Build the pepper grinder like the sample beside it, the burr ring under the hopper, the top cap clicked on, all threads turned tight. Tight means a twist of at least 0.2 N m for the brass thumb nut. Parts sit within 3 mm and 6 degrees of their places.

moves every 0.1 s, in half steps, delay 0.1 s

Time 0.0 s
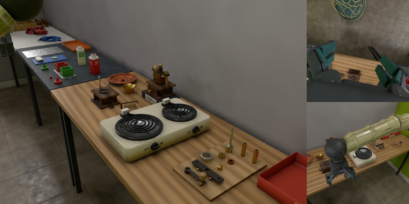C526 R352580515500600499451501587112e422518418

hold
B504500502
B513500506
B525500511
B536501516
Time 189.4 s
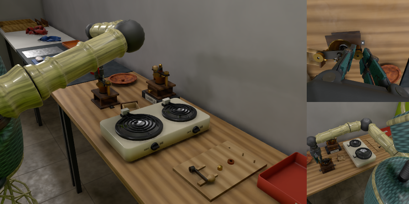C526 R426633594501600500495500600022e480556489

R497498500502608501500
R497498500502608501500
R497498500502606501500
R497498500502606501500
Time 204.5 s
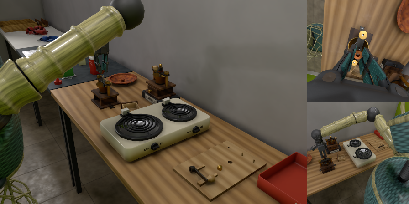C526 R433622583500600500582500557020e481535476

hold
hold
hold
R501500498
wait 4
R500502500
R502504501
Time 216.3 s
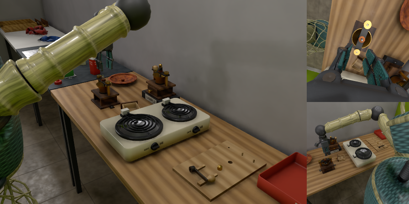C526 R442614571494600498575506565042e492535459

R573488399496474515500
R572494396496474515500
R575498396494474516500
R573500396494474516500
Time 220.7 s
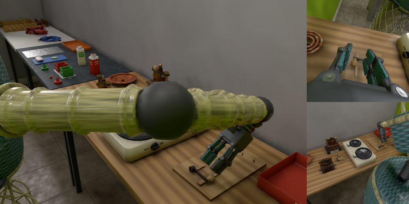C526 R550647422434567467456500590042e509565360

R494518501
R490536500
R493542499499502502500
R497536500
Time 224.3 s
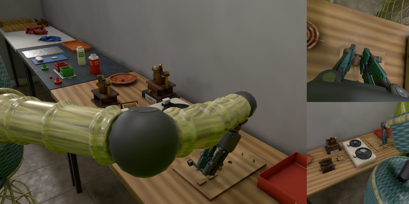C526 R544650419465592484450496586022e497569334

R488496495521496471500
R488498493520498473500
R488502493519498471500
R488502495519496471500
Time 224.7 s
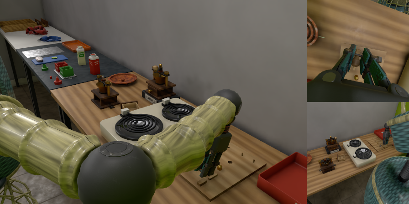C526 R542650418484599496447494585022e487577319

R488502495519496471500
R488502495519496471500
R489504494520496470500
R491504495521496471500
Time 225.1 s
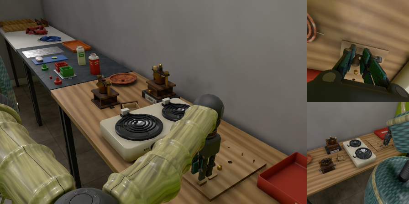C526 R540650417506599510443495582022e476589307

R491506495520496472500
R490508497519496471500
R490508497520496470500
R491508495520496470500
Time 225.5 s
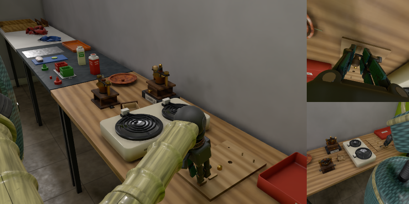C526 R538652416526593525440495580022e463603297

R493508496519494471500
R493508496519496471500
R493510496520496470500
R493510496520496470500
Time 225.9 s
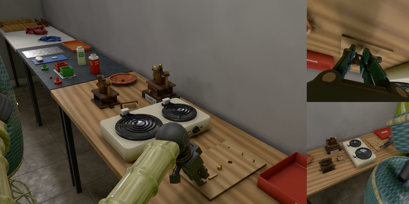C526 R537654415544581539436498577022e448616291

R494508498516496474500
R494506501514496480500
R497504500
R497500500503500497500
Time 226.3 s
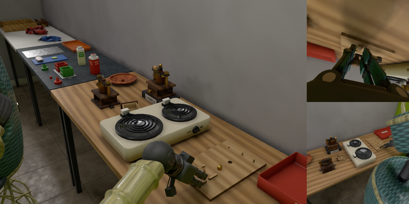C526 R536655415554569548434499575022e438624288

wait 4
R500500500
hold
hold
hold
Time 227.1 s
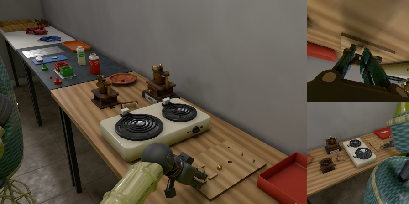C526 R536656415554569547435499576022e438624288

R498508506
R498520509
R499524507e502510504
R499520504e499510502
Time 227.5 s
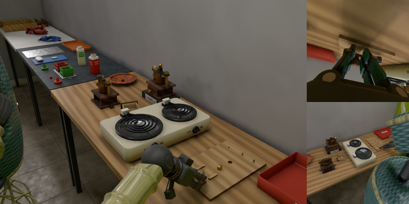C526 R536660416554570547435499576022e438624288

R499512502
R499502502
hold
hold
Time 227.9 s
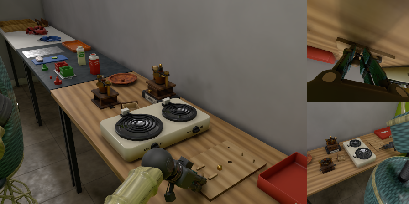C526 R536661416554569547435499576022e439625288

hold
R500500500
R500502500
hold
R499502502
R499502502
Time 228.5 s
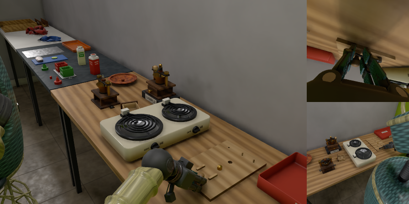C526 R536661416554569547435499576022e439625288

R499498502
hold
hold
hold
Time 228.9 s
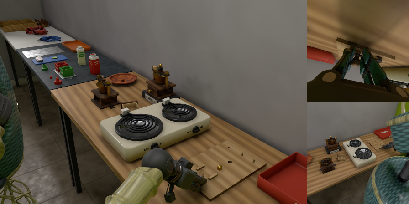C526 R536661416554569547435499576022e439624288

hold
hold
R500500500
hold
hold
R499500502500500500517
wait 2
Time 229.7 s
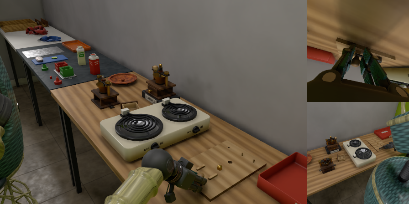C526 R536661416554569548435499576040e439625288

hold
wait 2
R500472500500500500496
R499444502500502500500
R498424506505514504500
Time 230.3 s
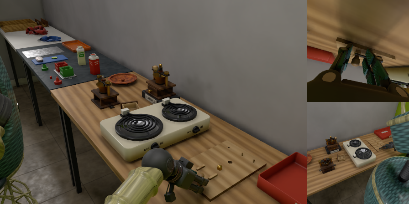C526 R536658416554569547435499576036e439623288

R495422512511528509500e524504512
R496442517514542514500e539502519
R495470522518552520500e554488526
R497488523518556522500e562470525
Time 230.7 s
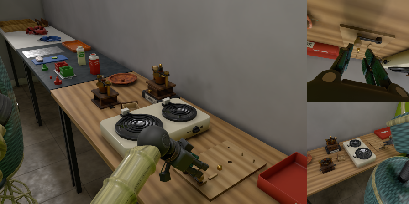C526 R535644419559570540455488589036e447623292

R494496523517556524500e570456529
R494500523514556527500e579438534
R494504523511556530500e583424537
R494508523510554535500e580408538
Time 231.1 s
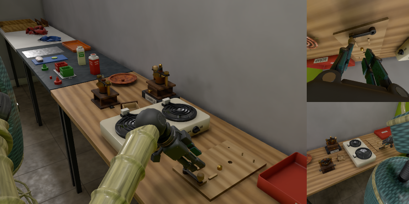C526 R534644423558578523499473596036e463610299

R491510524509552536500
R491512524508552538500
R491512524507550539500
R491514524504548542500
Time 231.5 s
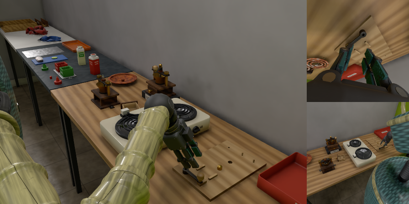C526 R533647428541591508543473586036e478588309

R491518524504546542500
R492520522503542541500
R492520519502534538500
R493520515501524530500
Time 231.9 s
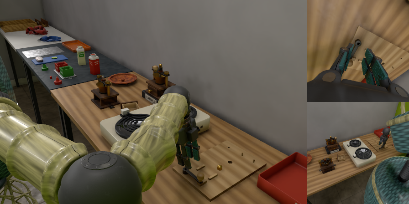C526 R531651432513599500575490566036e488571321

R495520509501516521500
R498512506501510511500
hold
hold
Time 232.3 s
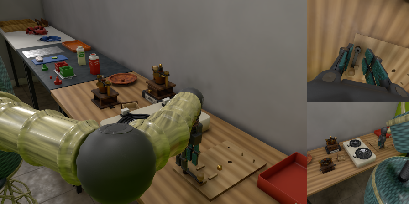C526 R530654434500600500582500557036e490568324

hold
hold
hold
hold
R497514500
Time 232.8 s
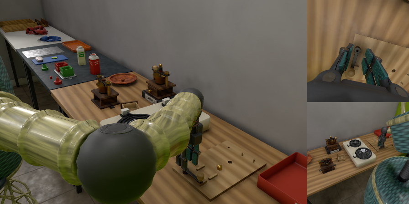C526 R530654434500600500582500557036e490568324

R496530502
R496534502
R499528502
R499522502
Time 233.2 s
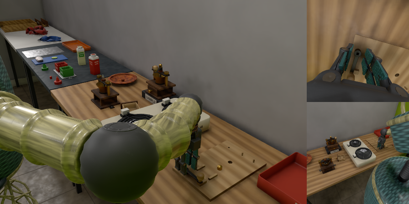C526 R530661434500600500582500557036e491568326

R499516502
R499508502
hold
hold
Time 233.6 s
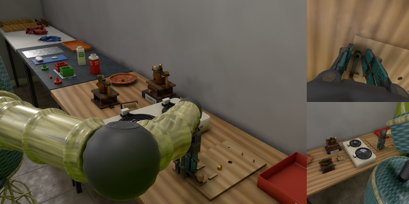C526 R530663434500600500582500557036e492568326

hold
hold
R500498500500500500464
hold
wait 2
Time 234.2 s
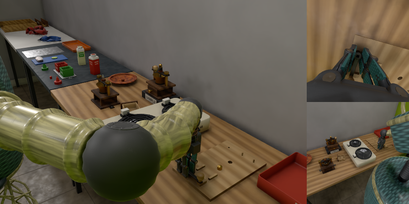C526 R530663434500600500582500557017e492568326

hold
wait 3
R496474502
R494446508
R482422524
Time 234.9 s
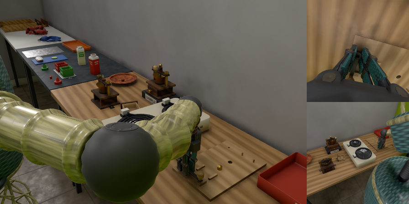C526 R529658435500600501582499557017e491568325

R470414545
R456418570
R446428585
R438440594
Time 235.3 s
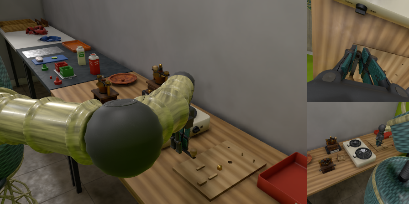C526 R519639450501600500582500557017e494556334

R437448598e527432584
R436456600e526438588
R433460603
R432464605
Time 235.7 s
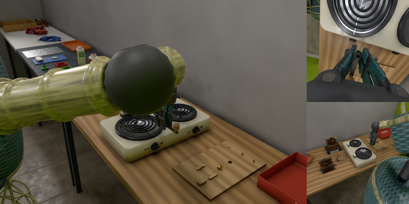C526 R507631469501600500582500557017e499541353

R432468605
R432470605
R432474605
R432476605
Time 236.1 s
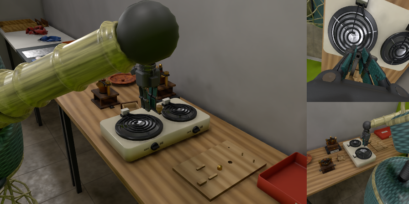C526 R493625491501600499582500557017e501528378

R431478606
R432478607
R432480607
R432484605
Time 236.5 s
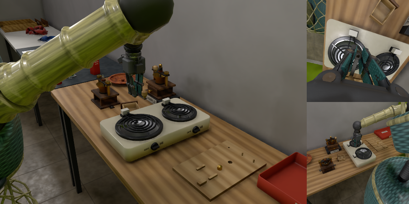C526 R479620513501600499582500557017e499519403

R431486606
R432486607504500501500
R432490607
R431492606
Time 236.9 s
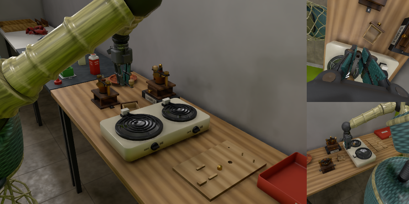C526 R464617535500600500582500557017e494516427

R431492606
R432496607
R432498607
R432504607
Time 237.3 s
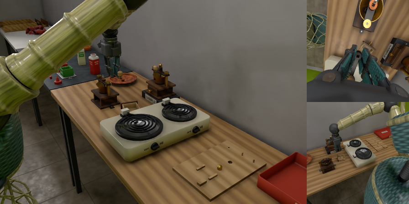C526 R447616561500600500582500557017e485516451

R432508605
R440514595
R449522580
R466526557
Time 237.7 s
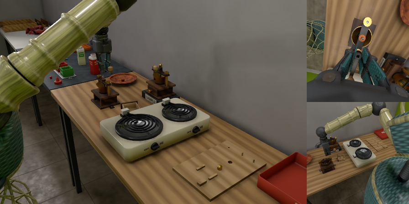C526 R436619578500600500582500557017e475521472

R479528535
R493518515
R499506504
hold
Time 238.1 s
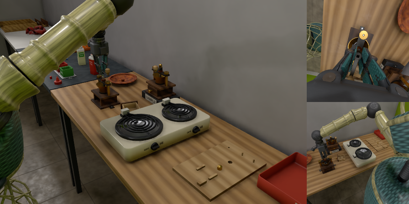C526 R433623583500600501582499557017e473523477

hold
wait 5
R501500498
hold
hold
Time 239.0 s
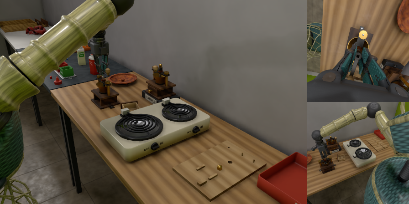C526 R434623583500600501582499557017e474524477

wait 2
R500502500
R500504500
R500506500
R500506500
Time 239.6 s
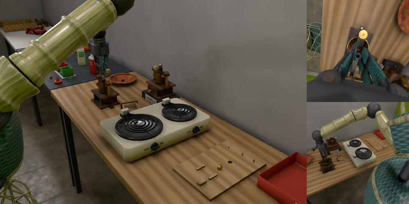C526 R434624583500600501582499557017e474524477

R500508500
R500508500
R500510500
R500510500
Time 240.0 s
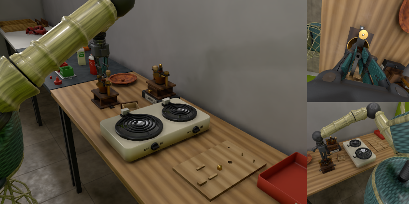C526 R434626583500600501582499557017e474525477

R500508500e496500505
R500508500e496500505
R499508502e499502504
R499510502e499504504
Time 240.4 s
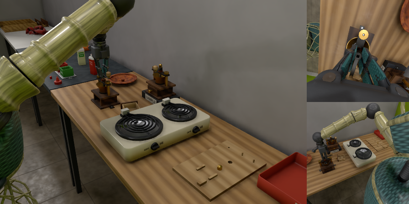C526 R434629583500600501582499557017e474525478

R500510500
R498510499
R498508499
R500510500
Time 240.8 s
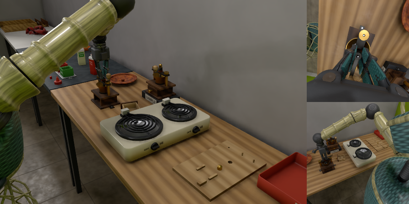C526 R434631583500600501582499557017e474526479

R500510500
R500508500
R498504499
R500498500
hold
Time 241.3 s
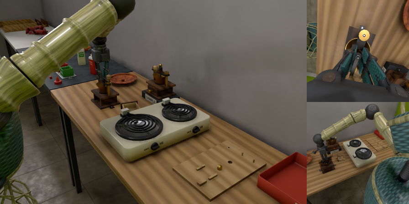C526 R434632583500600501582499557017e474527479

R500500500
R498500499
hold
hold
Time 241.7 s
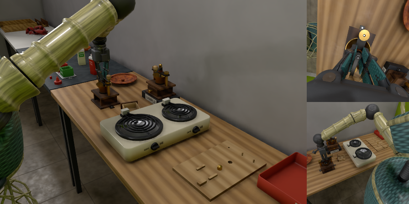C526 R434632583500600501582499557017e474527479

R500500500500498500519
hold
hold
hold
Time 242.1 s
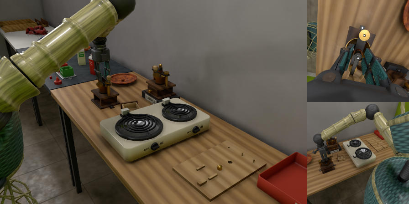C526 R434632583500600501582499558036e474527479

hold
hold
R501474496500500500496
R506446489
R523424472
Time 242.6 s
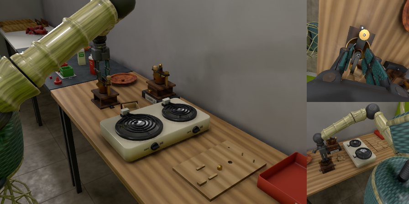C526 R434627582500600501582499558032e474525477

R541422453
R562436432
R574456416
R582472407497502500500e546480398
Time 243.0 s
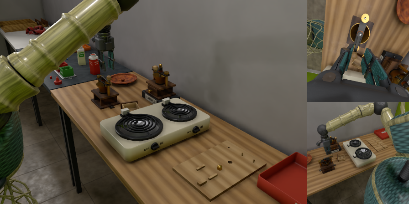C526 R446613568500600502582499558032e482518459

R583484405e543486398
R583496405e544498396
R585502407e544506396
R586508405e541510397
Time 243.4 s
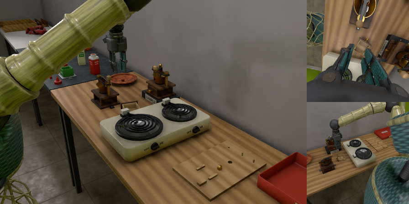C526 R464611548500600501582499557032e492517436

R586510405e536512397
R583516405
R583518405
R583522405
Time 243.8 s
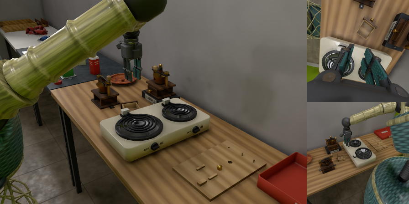C526 R482614528500600501582500557032e499520413

R583522405
R582524407
R581526408
R582528410
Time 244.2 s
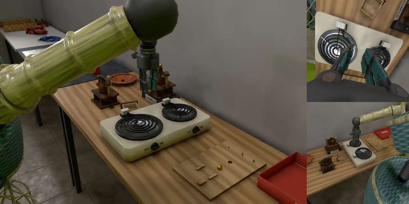C526 R500619507500600501582500557032e503528391

R584530408
R581530408
R579532410
R581534408
